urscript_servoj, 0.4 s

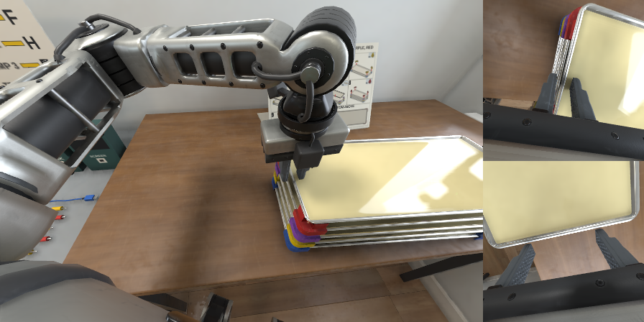R joints 94 50 -80 45 -88 106 -114, 521 -450 1026, -7 18 -98, 93 36 0, 90. L joints 98 18 -82 114 -88 93 118, 350 -8 1031, 14 -8 -99, 36 -92 13, 21. Torso joints 407. Base. Camera 117 24 1281, 67 21 -71, 29 -96 0
servoj([1.6381, 0.8755, -1.3883, 0.7827, -1.5330, 1.8486, -1.9978]) # right
rq_move(47) # right
servoj([1.7031, 0.3135, -1.4331, 1.9888, -1.5330, 1.6170, 2.0600]) # left
rq_move(206) # left
set_torso([0.407])
set_base([0.000, 0.000, 0.0000])

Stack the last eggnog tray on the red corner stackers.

servoj([1.7044, 0.8318, -1.3935, 0.6894, -1.5562, 1.9067, -2.0415]) # right
servoj([1.7671, 0.2783, -1.3974, 1.9373, -1.4391, 1.6996, 2.0595]) # left
set_base([0.000, 0.000, 0.0002])
